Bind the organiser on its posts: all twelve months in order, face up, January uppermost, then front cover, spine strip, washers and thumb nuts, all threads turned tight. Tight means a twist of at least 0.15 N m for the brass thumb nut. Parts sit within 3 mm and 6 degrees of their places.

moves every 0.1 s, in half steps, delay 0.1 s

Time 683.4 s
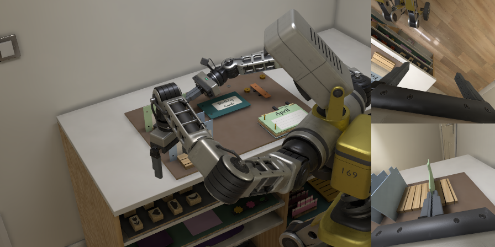C537 R482774653417534456453500589001e598740666 L477737521500600500439500421110e510696458

hold
R502490501
R505478503
R514460503498502499500e517468507
R523450504495502497500e527462509
R541456505488500493500e539466508
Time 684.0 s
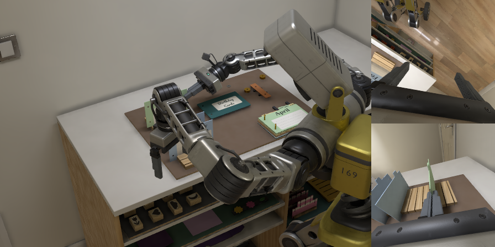C537 R484768653417534457454501589001e599736666 L477737521500600500439500421110e510696458

R562474505481500489500
R578490505473500487500
R585498504469500485500
R587500505469500482500
R587500505469500482500
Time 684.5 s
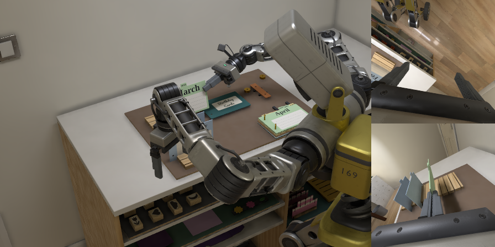C537 R504763655420533450457526586001e615731669 L477737521500600500439500421110e510696458

R587502505469500482500
R587500505469500482500
R585500504469498482500
R585500504468498484500
R586504503469500482500e560500483
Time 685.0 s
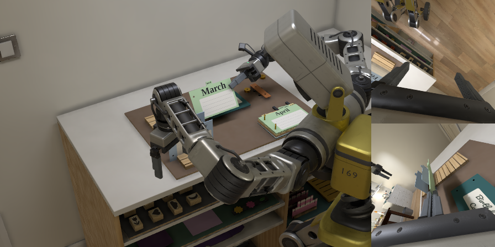C537 R528763656426530440464557573001e634732668 L477737521500600500439500421110e510696458

R585508500469500482500
R581510495469500482500
R580516493469498482500
R580518493469498482500
R580518493470500481500
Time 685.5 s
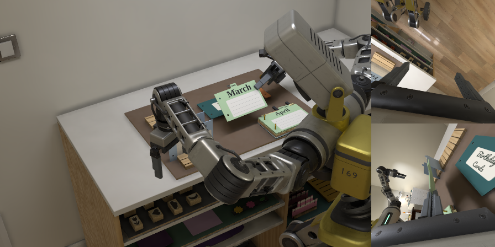C537 R551766655430522432476582552001e650734663 L477737521500600500439500421110e510696458

R580516493470500481500
R580516493469500482500
R577516493469500482500
R577516493471500481500
R575516494471500481500
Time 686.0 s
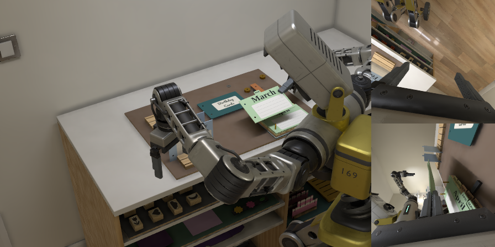C537 R573770653433513427492596525001e664737655 L477737521500600500439500421110e510696458

R570516494471502481500
R557520498477502484500
R540524498484502488500
R522522498
R507516499497500498500
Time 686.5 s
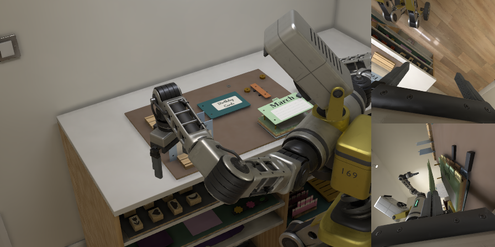C537 R588776652433507427506600504001e671737649 L477737521500600500439500421110e510696458

R500510500
hold
hold
hold
R499504502
R499510502
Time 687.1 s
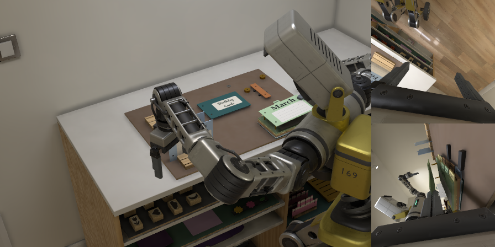C537 R589778652433507426506600504001e670737649 L477737521500600500439500421110e510696458

R500514500
R500516500
R500518500503500495500
R500516500505500491500
R500510500
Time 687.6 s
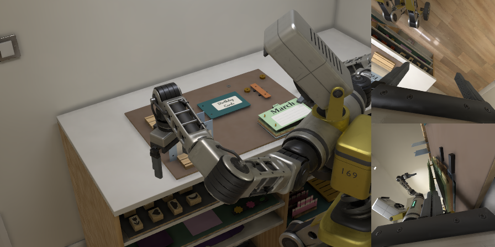C537 R588782652433510426509599505001e669737651 L477737521500600500439500421110e510696458

hold
hold
hold
R500500500500500500516
hold
hold
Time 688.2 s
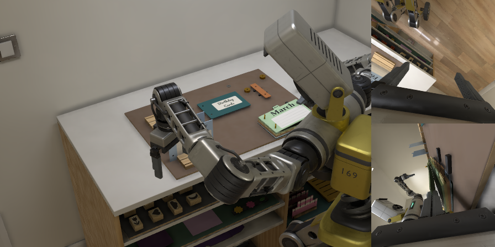C537 R588783652433511427510599506015e669737651 L477737521500600500439500421110e510696458

hold
R502498501502500501500
R508498507503500502500
R516496516506500501500
R527492529506500501500
R530482533503500502500
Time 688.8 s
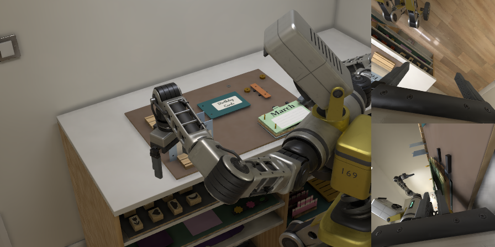C537 R590783654433513427509599508017e669737650 L477737521500600500439500421110e510696458

R524468530
R506462515506500506500e509506489
R481464496515500511500e510510490
R458474481519500515500
R440486468524500518500
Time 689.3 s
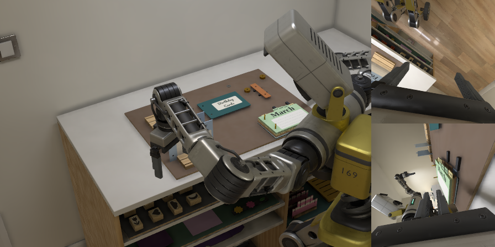C537 R593775659432514428505599515017e672737647 L477737521500600500439500421110e510696458

R431492463528500523500
R429494462530500524500
R429494462530502524500
R429494462528502523500
R430494461529500521500
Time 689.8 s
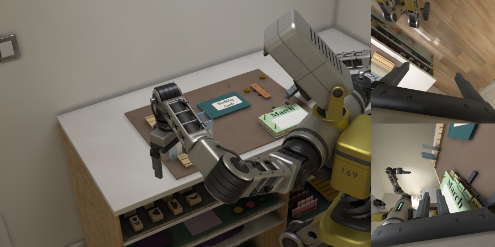C537 R575772649429519432485590540017e671737649 L477737521500600500439500421110e510696458

R430494461532500520500
R430496461532500520500
R430496461530500519500
R430498461530498519500
R431498459531498518500
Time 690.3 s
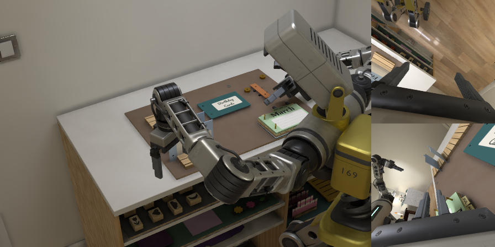C537 R555770638425523438469570564017e663736655 L477737521500600500439500421110e510696458

R431498459531500518500
R430496461533500519500e444488530
R432498462533500519500e438484529 Le500498500
R435502461532500516500
R437502462533500514500
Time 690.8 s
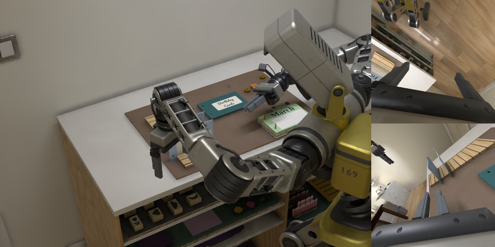C537 R536770627421528445458541581017e648733664 L477737521500600500439500421110e510696458

R435500461533500514500
R437502462533500514500
R438504463532500513500
R444504466524500511500
R448510470515500506500
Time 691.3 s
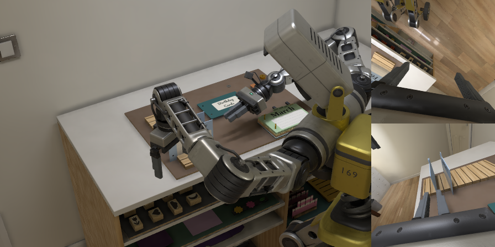C537 R518770616418534454454508589017e626728669 L477737521500600500439500421110e510696458

R454514476508500502500
R459516479
R468514484
R479508488
R488504493
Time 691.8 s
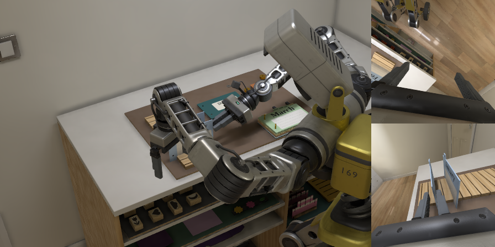C537 R506774610417534457454500589017e608727668 L477737521500600500439500421110e510696458

hold
hold
hold
R500500500500500500483
hold
hold
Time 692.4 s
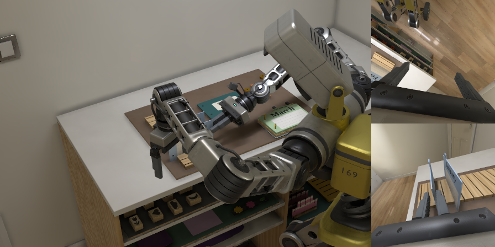C537 R504774609417534457454500589003e606727668 L477737521500600500439500421110e510696458

hold
R502494501
R503484502
R507468504
R514454508497500498500
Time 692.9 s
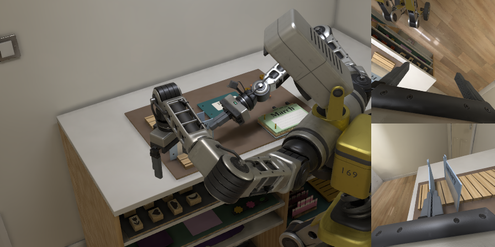C537 R505772609417534457454500589001e607725668 L477737521500600500439500421110e510696458

R524452514490500497500
R537464523483498493500
R549480530476498489500
R556492534471498486500
R561498535468498484500
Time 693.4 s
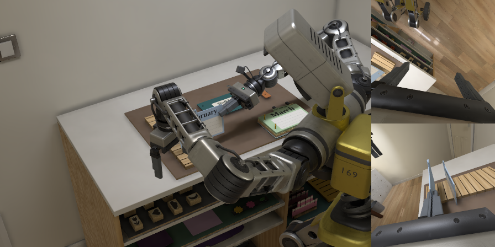C537 R515763615419533451454516587001e620721668 L477737521500600500439500421110e510696458

R563500536468500484500
R564502534468500484500
R564502534468500484500
R563502536469500482500
R564502534469500482500
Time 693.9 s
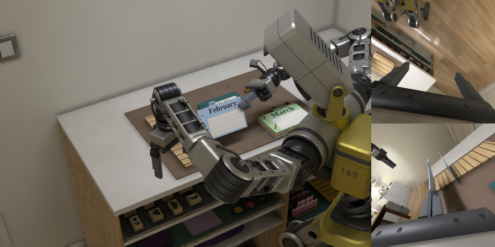C537 R532763625424528441459549577001e642729666 L477737521500600500439500421110e510696458

R564504534469500482500
R564504534469500482500
R564508534469500482500
R566512530470500481500
R566516530470500481500
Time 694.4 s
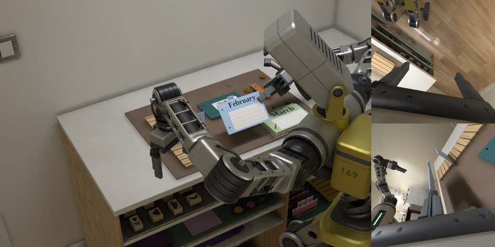C537 R550764634428522434470576558001e657734659 L477737521500600500439500421110e510696458

R566516530470500481500
R566516530471500479500
R565516532471502479500
R565516532470502481500
R566514530471500481500
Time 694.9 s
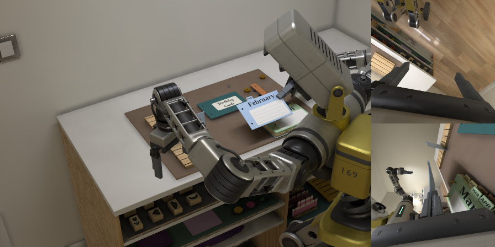C537 R569769642431515429487593533001e668737652 L477737521500600500439500421110e510696458

R566514530472500480500
R564516529472500480500
R554518526474500481500
R542522519481500485500
R528522511490500490500
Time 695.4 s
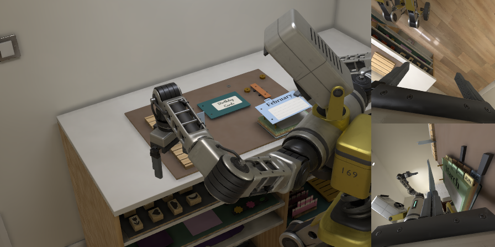C537 R586773650433509427505600508001e672738648 L477737521500600500439500421110e510696458

R511520504496500495500
R502512501
R500506500
R500502500
hold
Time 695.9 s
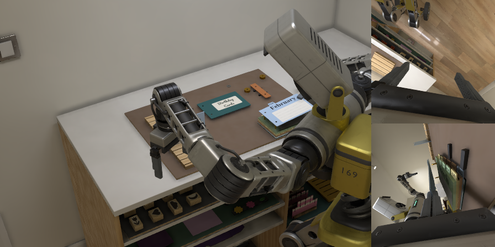C537 R588777651433509426508600505001e671738648 L477737521500600500439500421110e510696458

hold
R500502500
R497506501498500499500
R497512501
R500514500
R500512500
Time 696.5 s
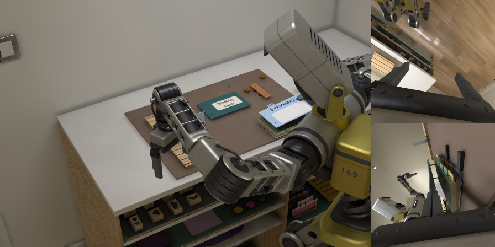C537 R588779651433509426508600504001e670737649 L477737521500600500439500421110e510696458

R500512500501500498500
R500514500502500497500
R498514499502500497500
R498508499
hold
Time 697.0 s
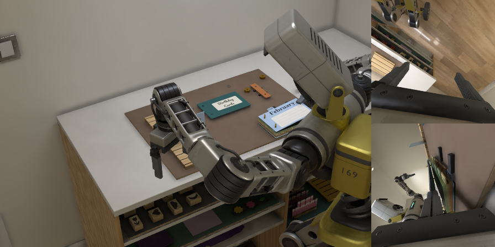C537 R588782651433511426510599505001e669737650 L477737521500600500439500421110e510696458

hold
R500500500500500500516
hold
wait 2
R502500501
R506500506502500501500
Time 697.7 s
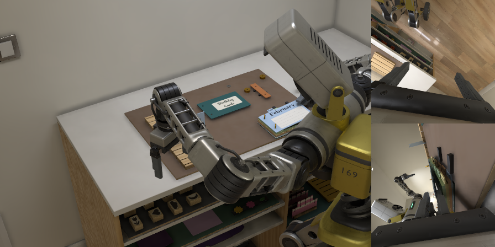C537 R588782651433511426511599505017e669737650 L477737521500600500439500421110e510696458

R511498513505500503500
R521494523505500503500
R529488530505500503500
R528476532
R519464527503498502500
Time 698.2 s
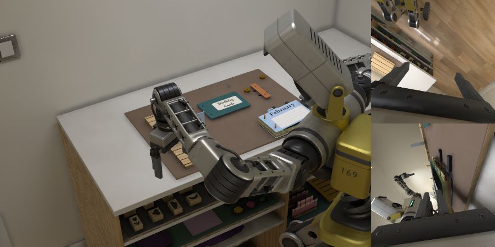C537 R592781656433512427509599509017e670737650 L477737521500600500439500421110e510696458

R494464510510498506500
R469470494517498510500
R448482482523498516500
R432492478529498519500
R425496474530498519500
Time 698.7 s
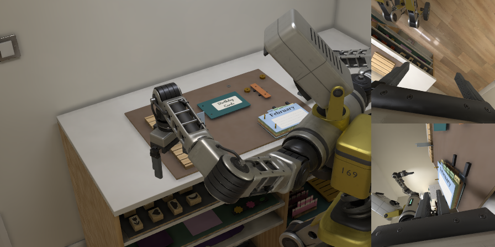C537 R588773657433517428501598522017e671737648 L477737521500600500439500421110e510696458

R425498474530498519500
R425498474530500519500
R425498474532500520500
R426498472532498520500
R426498472530498519500
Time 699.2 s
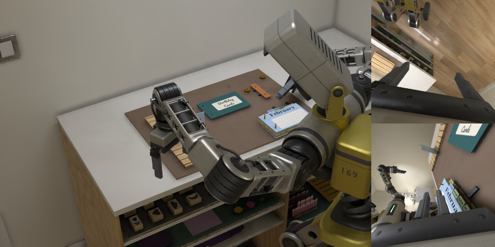C537 R567772650430525433483585549017e665736653 L477737521500600500439500421110e510696458

R426496472531498518500
R426496472531498518500
R426496472530498519500
R427498470530500519500
R427496470530500519500
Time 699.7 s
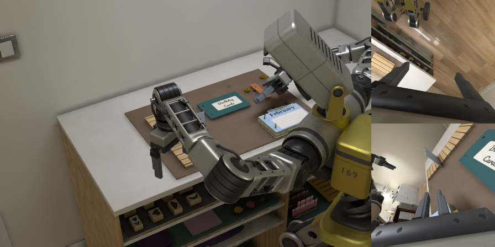C537 R547771643427531439468562571017e655734661 L477737521500600500439500421110e510696458

R427496470530498519500e444490521
R429498471531498518500e443488520
R429498471533498519500e441492519
R429498471532498520500e434492515
R430498469530500519500
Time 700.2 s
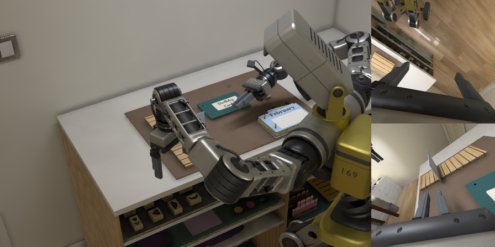C537 R526771634422535448458532585017e639732667 L477737521500600500439500421110e510696458

R432500470529500519500
R433500471525498517500
R440506475519500511500
R448510475512500507500
R456514477
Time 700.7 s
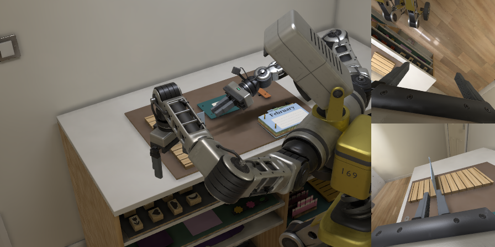C537 R508771626417535456454503589017e620730669 L477737521500600500439500421110e510696458

R462516481
R473510487
R484506491
hold
hold
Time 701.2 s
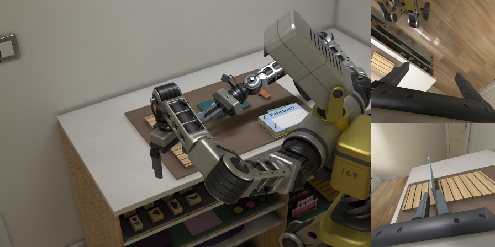C537 R499774622417534456454500589017e609732668 L477737521500600500439500421110e510696458

hold
R500500500502500501483
hold
R500500500500500500500
hold
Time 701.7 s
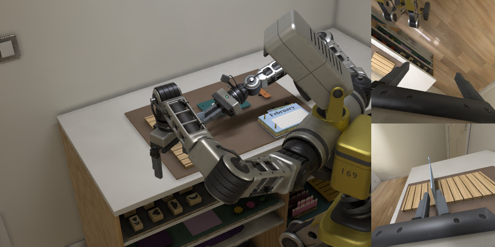C537 R499774622417534457454499589017e609732668 L477737521500600500439500421110e510696458

hold
hold
hold
hold
R502496501
R503486502
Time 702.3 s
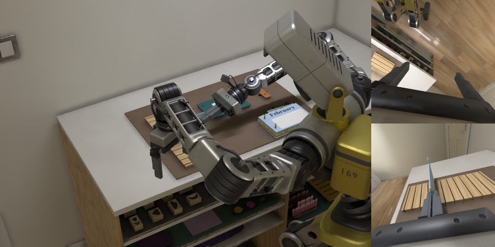C537 R499774622417534457454500589001e609732668 L477737521500600500439500421110e510696458

R507468504
R513452505497500498500
R525452509491500495500
R539466515483500493500
R551480520476500489500
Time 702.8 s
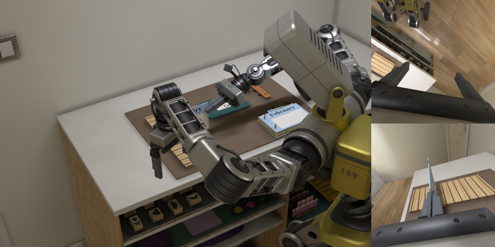C537 R503764624418534455454505589001e613725668 L477737521500600500439500421110e510696458

R561492523471500486500
R565498523468500484500
R569502525468500484500
R569502525468500484500
R569502525468500484500
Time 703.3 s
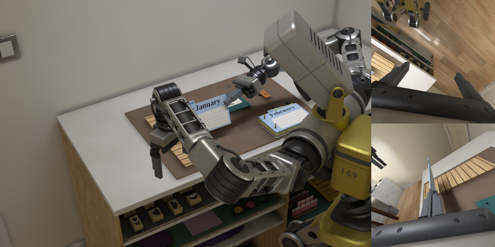C537 R521763630422531446457536583001e632729668 L477737521500600500439500421110e510696458

R569500528469498482500e562506484
R569500528469498482500e558504482
R569502525468500484500
R569506525468500484500
R570508526469500482500
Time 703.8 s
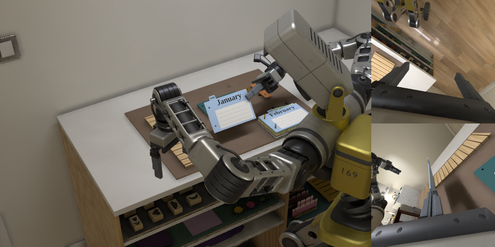C537 R540763637426525437465566567001e649732663 L477737521500600500439500421110e510696458

R571514524470500481500
R572518520470500481500
R572518520470500481500
R573518521470500481500
R572518523470500481500
